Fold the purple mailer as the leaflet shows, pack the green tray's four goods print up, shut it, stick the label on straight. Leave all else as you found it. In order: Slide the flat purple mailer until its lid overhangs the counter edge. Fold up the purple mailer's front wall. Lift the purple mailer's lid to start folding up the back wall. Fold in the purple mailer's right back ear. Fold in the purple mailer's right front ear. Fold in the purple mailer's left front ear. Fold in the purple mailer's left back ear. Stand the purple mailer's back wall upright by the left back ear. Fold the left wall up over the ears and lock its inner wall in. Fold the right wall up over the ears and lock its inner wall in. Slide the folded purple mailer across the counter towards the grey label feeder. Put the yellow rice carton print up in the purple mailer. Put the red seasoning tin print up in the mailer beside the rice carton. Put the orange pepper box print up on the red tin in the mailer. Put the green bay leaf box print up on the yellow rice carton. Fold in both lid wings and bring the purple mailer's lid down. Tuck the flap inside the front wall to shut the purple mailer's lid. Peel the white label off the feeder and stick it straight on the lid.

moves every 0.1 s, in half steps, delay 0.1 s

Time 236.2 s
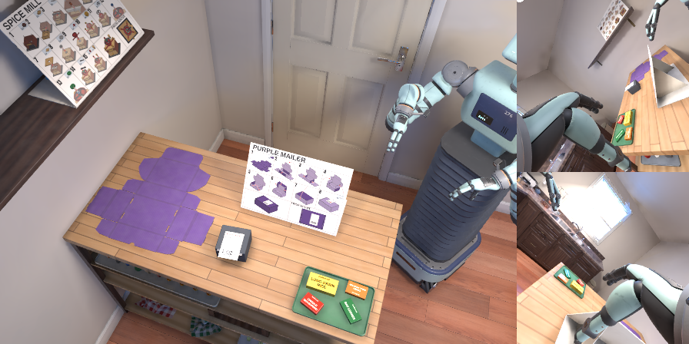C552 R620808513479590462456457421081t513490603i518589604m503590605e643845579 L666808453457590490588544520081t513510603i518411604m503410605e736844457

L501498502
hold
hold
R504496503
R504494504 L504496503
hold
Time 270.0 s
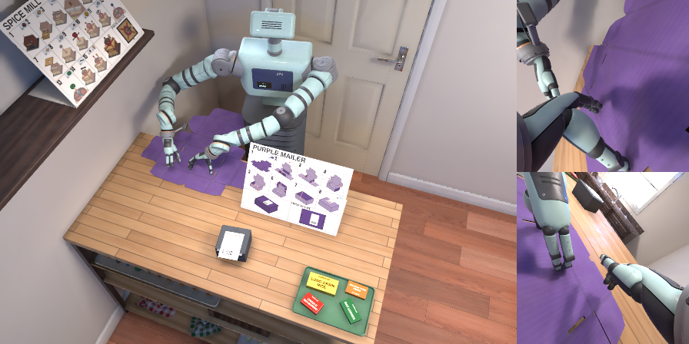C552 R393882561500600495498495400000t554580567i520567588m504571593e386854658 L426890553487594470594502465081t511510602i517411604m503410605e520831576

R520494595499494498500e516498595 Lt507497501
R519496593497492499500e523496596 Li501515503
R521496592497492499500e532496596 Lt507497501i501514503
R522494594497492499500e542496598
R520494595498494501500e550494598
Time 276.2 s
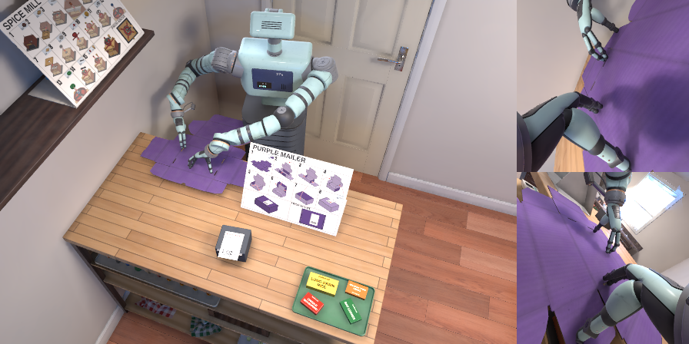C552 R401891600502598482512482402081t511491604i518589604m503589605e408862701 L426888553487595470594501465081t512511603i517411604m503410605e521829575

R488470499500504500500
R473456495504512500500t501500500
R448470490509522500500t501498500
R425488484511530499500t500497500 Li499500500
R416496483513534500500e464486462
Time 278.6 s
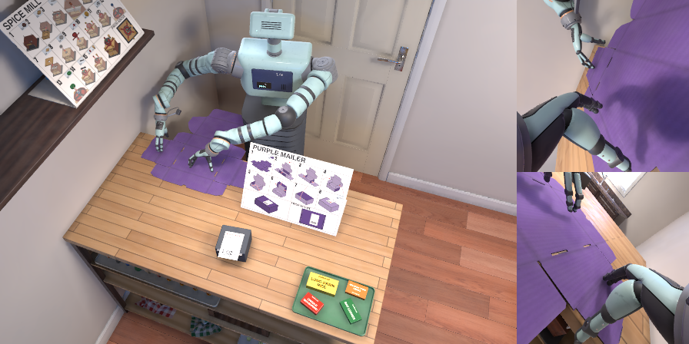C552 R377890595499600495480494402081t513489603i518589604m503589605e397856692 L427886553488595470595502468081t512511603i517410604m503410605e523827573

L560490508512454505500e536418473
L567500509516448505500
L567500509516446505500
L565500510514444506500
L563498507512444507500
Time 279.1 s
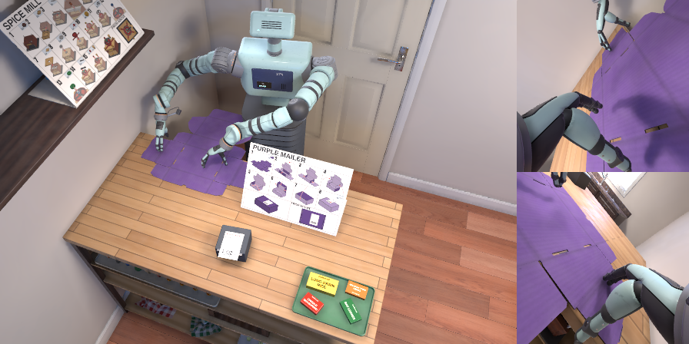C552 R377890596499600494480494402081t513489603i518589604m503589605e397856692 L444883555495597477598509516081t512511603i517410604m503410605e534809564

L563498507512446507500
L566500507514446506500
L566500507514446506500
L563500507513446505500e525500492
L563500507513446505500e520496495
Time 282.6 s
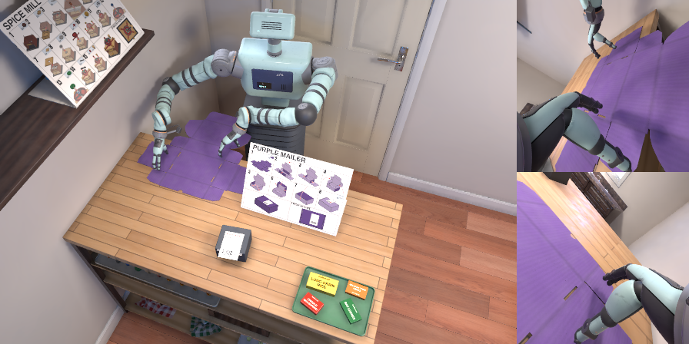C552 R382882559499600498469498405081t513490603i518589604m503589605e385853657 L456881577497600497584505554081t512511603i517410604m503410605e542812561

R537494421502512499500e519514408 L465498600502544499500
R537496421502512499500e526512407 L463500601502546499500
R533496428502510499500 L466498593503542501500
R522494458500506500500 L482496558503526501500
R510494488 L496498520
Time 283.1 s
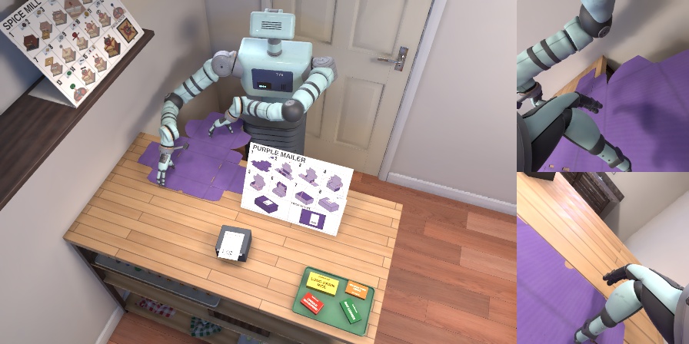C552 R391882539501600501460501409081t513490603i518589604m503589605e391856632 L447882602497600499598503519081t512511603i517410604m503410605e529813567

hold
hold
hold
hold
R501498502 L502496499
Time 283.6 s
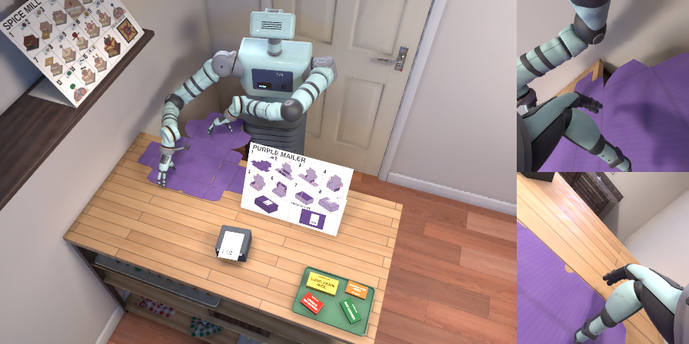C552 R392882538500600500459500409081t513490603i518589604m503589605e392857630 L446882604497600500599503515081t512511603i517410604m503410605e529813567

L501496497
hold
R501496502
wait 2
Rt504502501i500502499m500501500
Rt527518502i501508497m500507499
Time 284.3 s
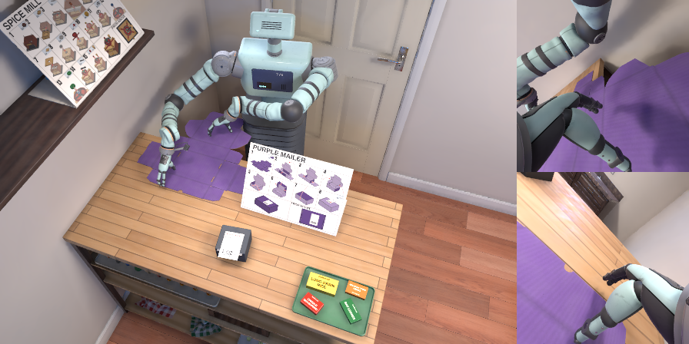C552 R391882538500600500459500409081t513490603i518589604m503589605e392857630 L446882603497600500599503515081t512511603i517410604m503410605e529813567

Rt547544492i503521488m500518496
Rt545567475i504529480m500532486
Rt516576461i504524481m500530483
Rt489561465i502514486m501516489
Ri501505494m501508492
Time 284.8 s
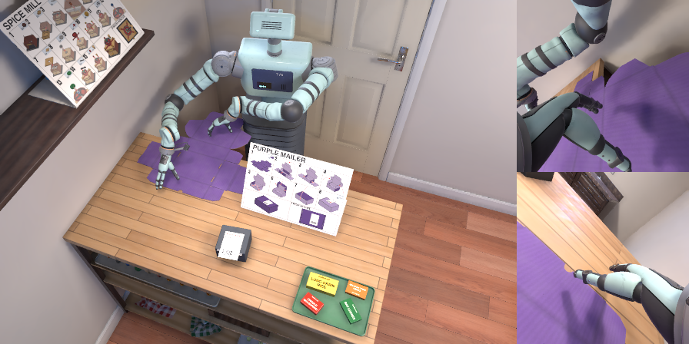C552 R391882538500600500459500409062t564539591i521612591m503615598e392857630 L446882603497600500599503515081t512511603i517410604m503410605e529813567

Rt487515491i500499500
Rt495503499i499486509m500495504
Rt501498502i498467510m500473513
Rt506494504i498457504m500454510
Rt504496503i498466495m500455501
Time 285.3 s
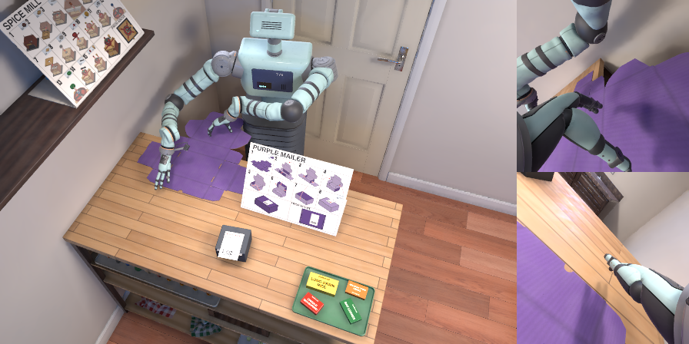C552 R391882538500600500459500409013t550585564i521603594m504618594e392857630 L446882603497600500599503515081t512511603i517410604m503410605e529813567

Rt504496502i499482494
Rt499500500i500493496
Rt500499500i500497498m500495497
Rt501499500
R499502494 L504510503
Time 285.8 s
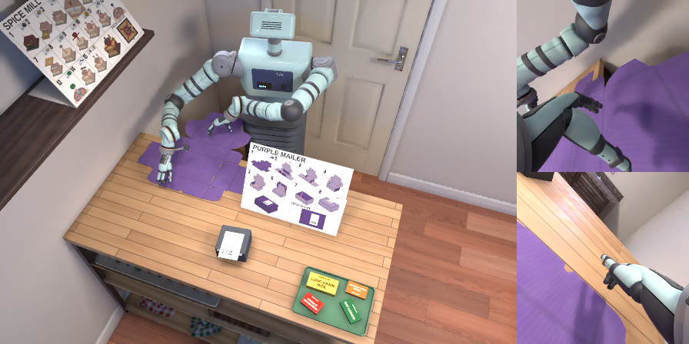C552 R391882538500600500459500409000t553582566i519568589m504573595e392857630 L446882603497600500599503515081t512511603i517410604m503410605e529813567

R494510479 L504532503
R492520475 L503540501e494528505
R497528484 L502534499
R501530497 L502526504
R503530505 L502520504
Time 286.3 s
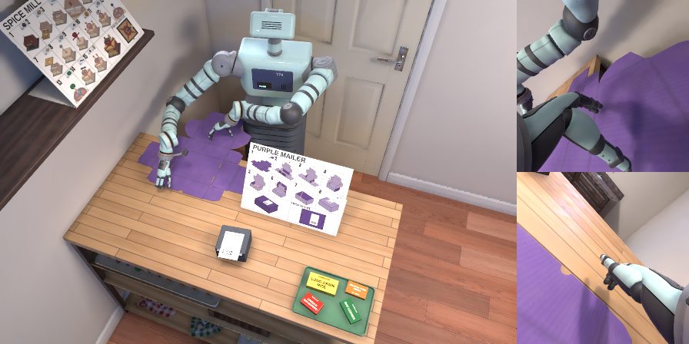C552 R389887533501600500459500409000t554581567i519568588m504571593e394858627 L446889603497600500599503515081t512511603i517410604m503410605e528819568

R504522507 L503514501
R504508503
R503500501
Lm501501500
hold
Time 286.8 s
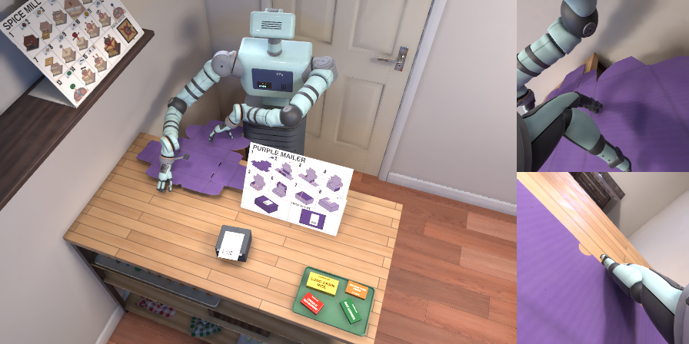C552 R390892533500600500459500409000t554581567i519568588m504571593e395860628 L446893603496600500599504515081t512511603i517410604m503410605e528822568

L502496504
L502492504
R504496509
R509496518
R512494523 L503496501
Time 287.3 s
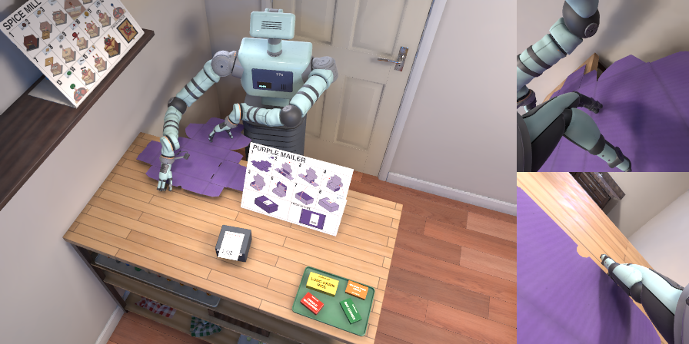C552 R390893534500600500459500409000t554581567i519568588m504571593e395860629 L446892603496600500599504515081t513511603i517410604m504411605e528821568

R512494525 Lm499500500
R510496520
hold
R504498503
hold
hold
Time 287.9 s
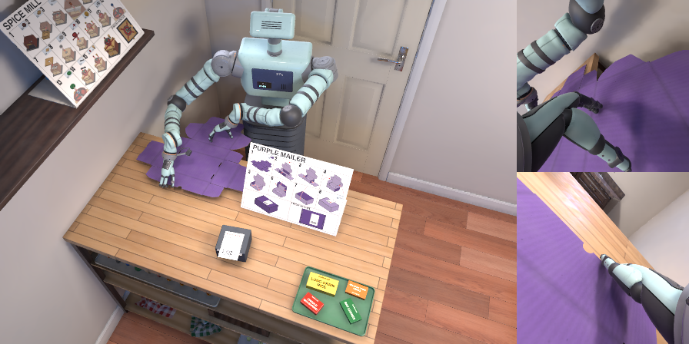C552 R392892539500600500459500409000t554581567i519568588m504571593e394861633 L446892603497600500599503515081t513511603i517410604m503411605e528821568

R504496507
R505496511 Lm500500501
R506496513
R507496514
Rt500499501 Lm499499500
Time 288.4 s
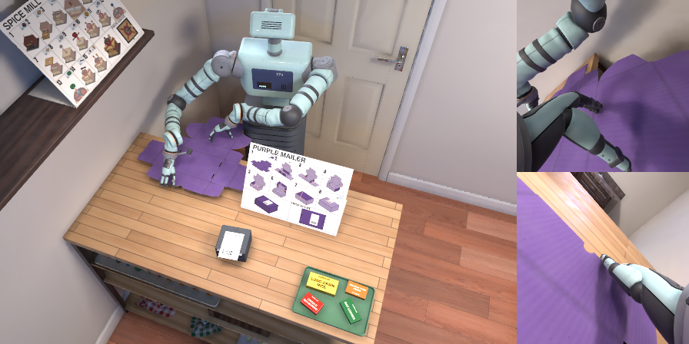C552 R392892540500600500459500409000t554581566i519568588m504571593e393861635 L446892603496600500599504515081t513511603i517410604m504411606e528821568

hold
Ri500499500
Rt501499501
hold
L503494501m499499499
L503486501
L501468502
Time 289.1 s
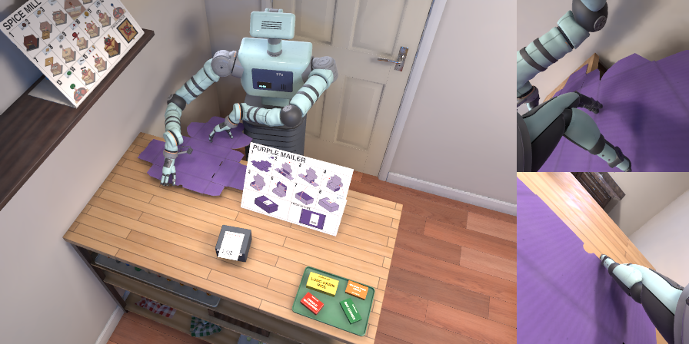C552 R393892541500600500459500409000t554580567i519567588m504571593e393861636 L446892603496600500599504515081t513511603i517410604m503410606e528821568

L500452496498502501500m501500500
L490452471496510500500
Rt500501500 L481462447495520498500
L473478427493526499500
L469490415493530499500
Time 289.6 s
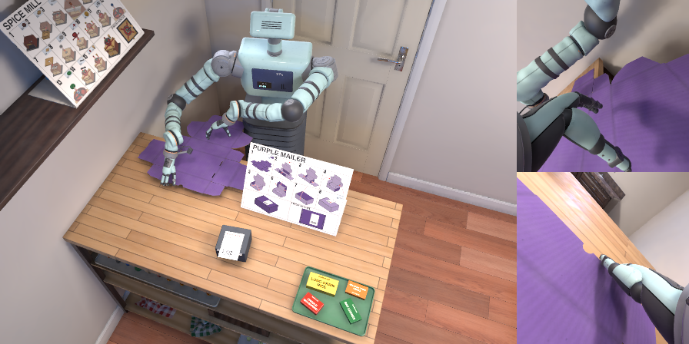C552 R393892542500600500459500409000t555580568i519567588m504571593e393861636 L443882597497600497600503507081t513511603i517410604m504410605e529811567

L467494411492532502500
L466492412490532503500
Rt501499500 L466494412489530501500
L470498417489530501500
Rt500500499 L478512433491526500500
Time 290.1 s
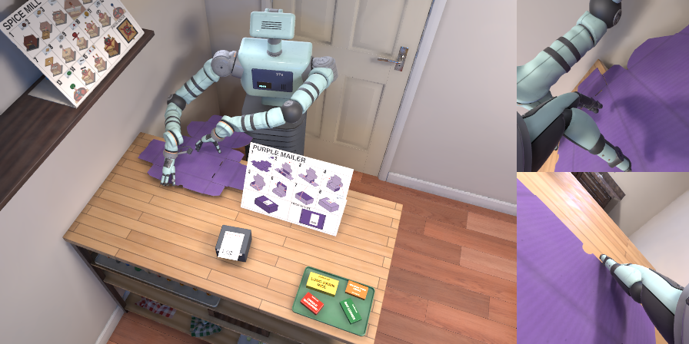C552 R393892541500600500459500409000t554581567i519567588m504571593e393861636 L434881574496600492598503481081t513511603i517410604m504410605e528816568

L484526454494520501500e461544535
Rt499500500 L493532477e469528528
L500532496e484526517
L504524503
L504516503m500501500
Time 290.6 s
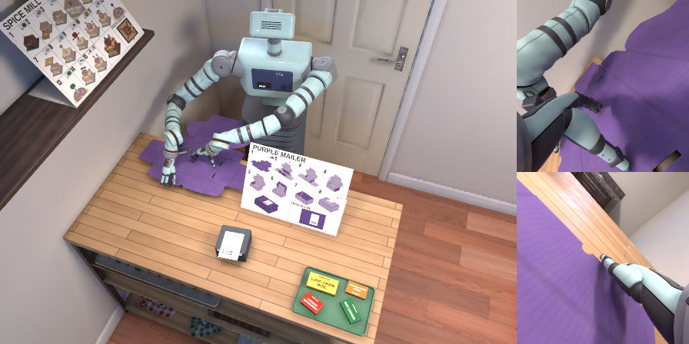C552 R393892541500600500459500409000t554580567i519567588m504571593e393861636 L429888560494599488593502464081t512511603i517410604m504410605e521828574

L504516503
L504516503t501500500
Ri500501499 L505512502m500501501
L505512502i501501500
Lt502498501m500501502
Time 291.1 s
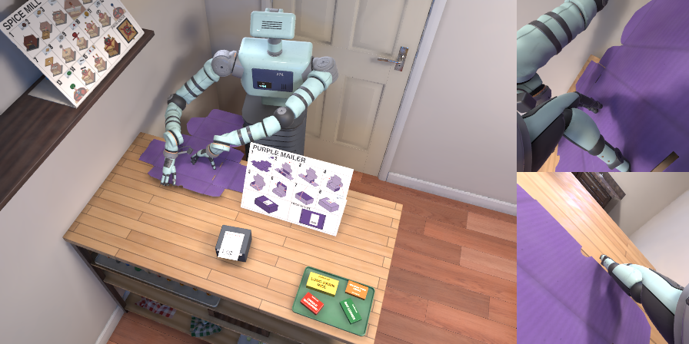C552 R393893542500600500459500409000t554580567i519568589m504571593e393861636 L429890560493599488593502465081t511512603i517410604m503410604e521830575

Lt503498501
hold
R499492503498492501500i501499499 Lt503498501
R495484509498472501500 Lm500502502
R492478515500452500500 Lt504498501
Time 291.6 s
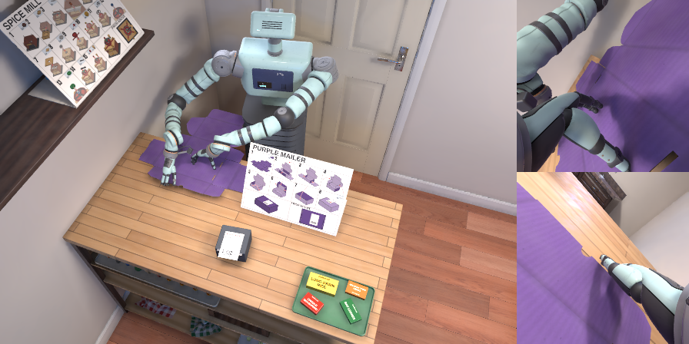C552 R393892542500600500461500408000t554580567i519568588m504571593e393861636 L429890560492599488593503464081t511511603i518411604m503410605e521830575

R491476518500444500500
R493472521500444500500
R498462528500446500500i500496500 Lt504497501m500502501
R502458535499446498500i500495500e485478519
R505462542499444498500i500494500
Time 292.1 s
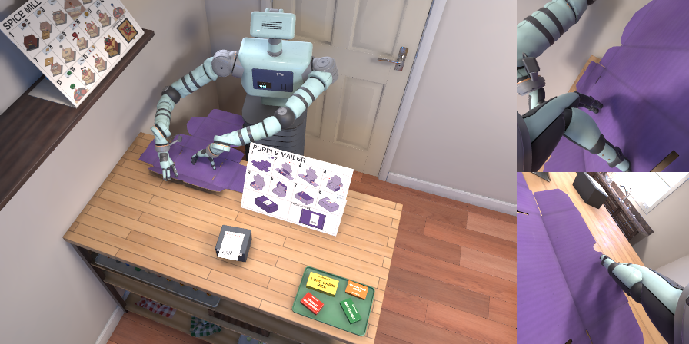C552 R390887546500600501504501400000t554580567i520571588m504571593e386853641 L429890560492599488593503464081t512511603i518411604m504410605e521830575

R507470546500444500500i500494499
R509480549500444500500i500493499
R510492551502444499500
R509502549502444499500 Lt505496501m500503501
R510512542502448499500
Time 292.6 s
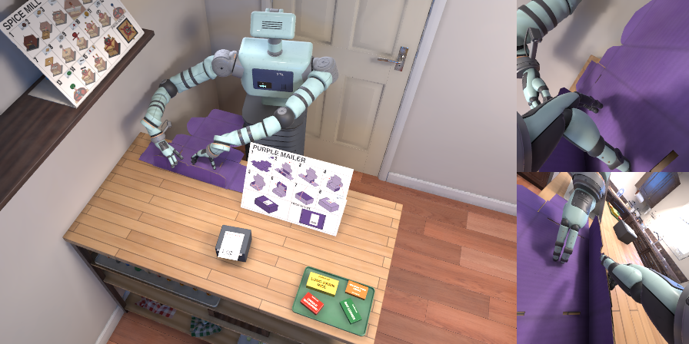C552 R392879559499600500558500419000t554580567i519567588m504571593e383848647 L429890560492599488593503464081t512511603i518411604m504409605e521830575

R509516531500458500500
R505516520500470500500 Lm500504502
R503508510502486499500i501499500 Lt505495502i499500500
R501498502502502499500i501500501
R498484487500526500500e500502500 L504514503t505495501
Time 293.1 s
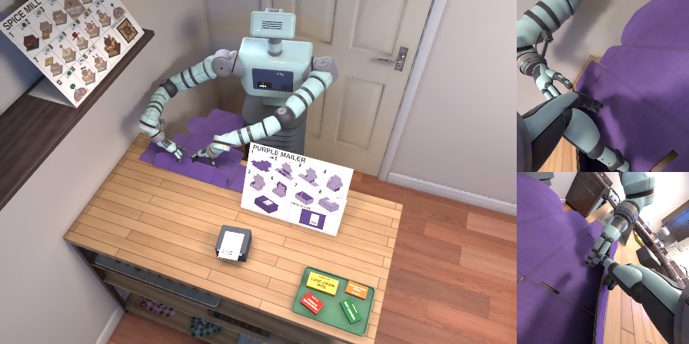C552 R394882566500600499582500442000t554580567i519565587m504571593e384849648 L429890560493599488593502464081t512511603i518411604m504409605e521830575

R497466479501538502500i501501501e497492499 Lm499505502
R495448480501530502500i501502501e491476495
R496440487500510500500i501502501 Lt506494501
R496446497500480500500i500502500
R495456503500464500500 Lt506494501m499506501
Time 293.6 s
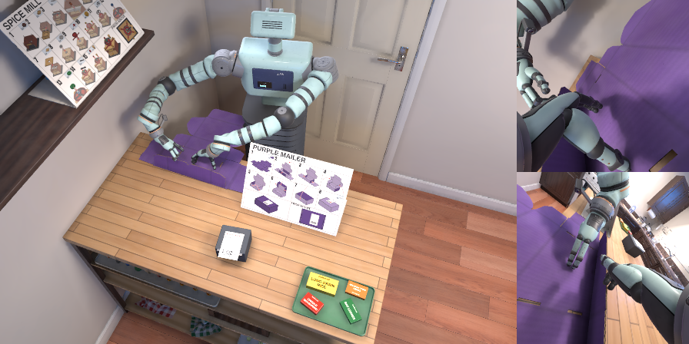C552 R393872562500600500569500427000t554580567i520566588m504571593e382844647 L429890560493599487593502464081t512510603i517411604m504409605e521830575

R495476503499476498500i499501500 Lm499507501
R498492501 Lt506495501
Lt506496501m499508502
Lt506496500i501500500
Lm500508502
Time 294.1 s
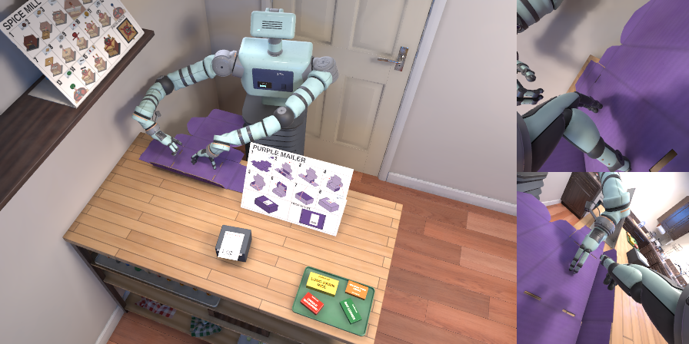C552 R392867563500600500580499440000t554580567i519568588m504571593e381840643 L429890560493599487593502464081t512511602i517411604m503409605e520830576

Lt507496501
R502500499 Lm500509502
hold
R502498499501500502500
hold
Li500501500m499509502
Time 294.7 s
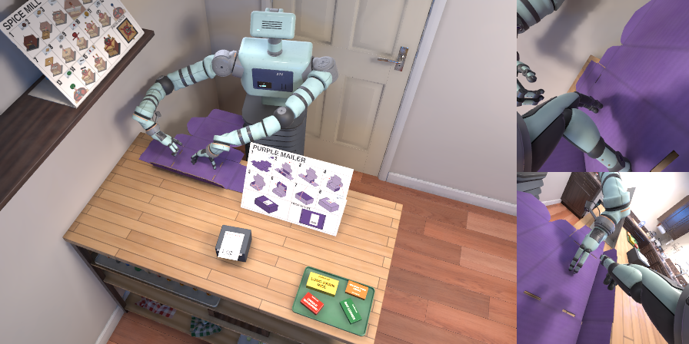C552 R392867562500600500580500440000t554580567i519568588m504571593e381840643 L429890560493599487593502464081t513512602i518411604m504410605e520830576

R500498500 Li500502500
Li500503501
Li499506502
Li499507502
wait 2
Li500507502m500509502e498530510
Li500507502e501544515
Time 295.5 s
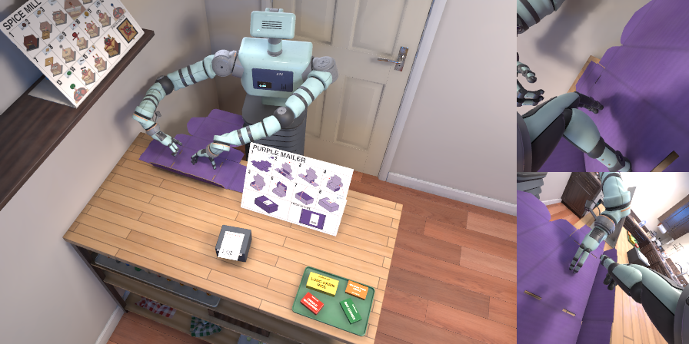C552 R392867562500600500580500440000t554580567i519568588m504571593e381840643 L429890560493599488593502463081t513512602i517414605m503410605e520830576

Li500509502e498544519
Li500508502e495542521
Lm501509502e494540523
Li501508502m501508502e494530519
Lt505495501
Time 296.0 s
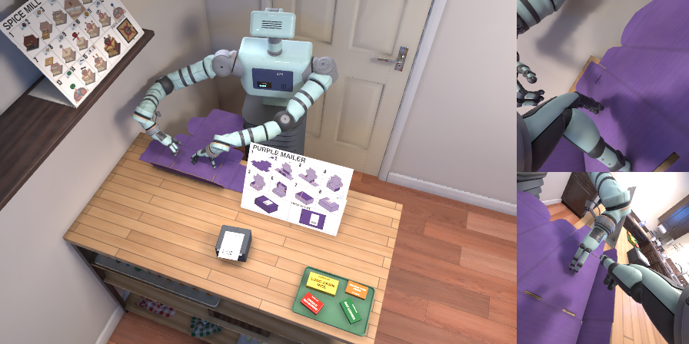C552 R392867562500600500580500440000t554580567i519568588m504571593e381840643 L429890560492599488593503464081t513511602i517416606m503411606e521840579

Li501508501
hold
Lt505495500i501507501m502507501
Li501508502
Lt504495500i501509502
Rt501500500 Lt504496501
Rt508489507i500503507m500501502 Lt503496501
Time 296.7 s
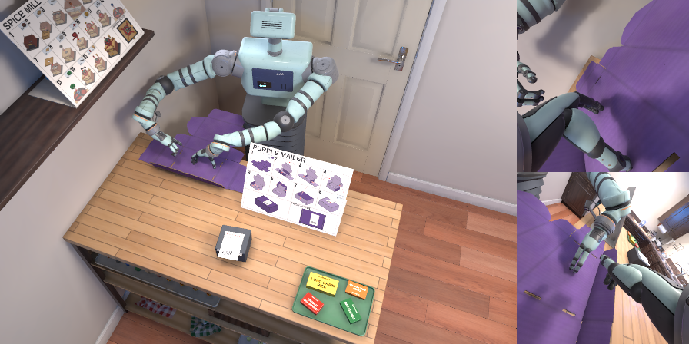C552 R392867562500600500580500440000t554580567i519568588m504571593e381840643 L429890560493599488593503464081t515510602i517416606m503412606e521842580

Rt509464523i499511515m500504505 Lm502506501
Rt491439535i499518515m500513510 Lt502496501m502505501
Rt458424530i499516508m500514509 Lm502504501
Rt452440516m500513506 Lm502504500
Rt467464502i499503499 Lt501496500m502503500
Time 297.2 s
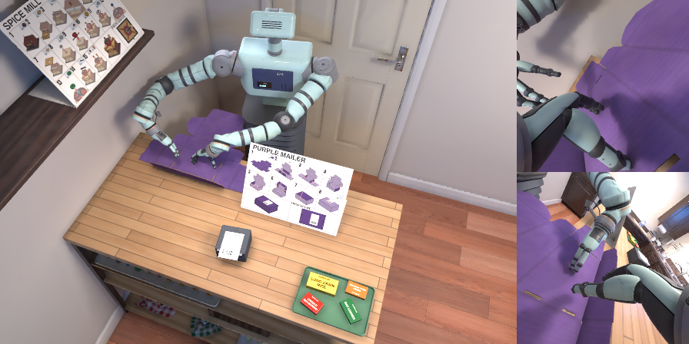C552 R392867562500600500580500440059t540514605i518587605m504585604e381840643 L429890560493599488593503464081t515510602i517416606m503412606e521842580

Rt487484497i499501500
Rt492494498 Lt501496500m501502500
Lt500496501i501510502m501501501
R497502508499494498500t496499500
R492516533499476498500 Li502510502m501501501
